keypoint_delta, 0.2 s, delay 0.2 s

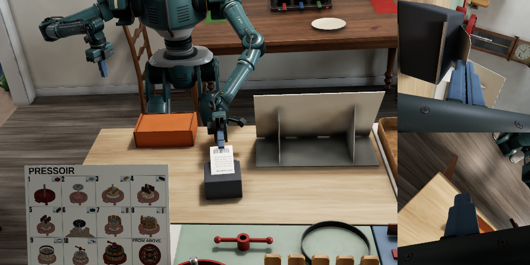R -468 802 1823, -1 100 0, 58 1 81, 0. L -9 906 1369, 0 21 -98, 0 -98 -21, 0. Base. Camera 1021, -5 52 85, 100 9 0

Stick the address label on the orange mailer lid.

R500501500500501500500501500 L500462506499505501499496499 B500500500
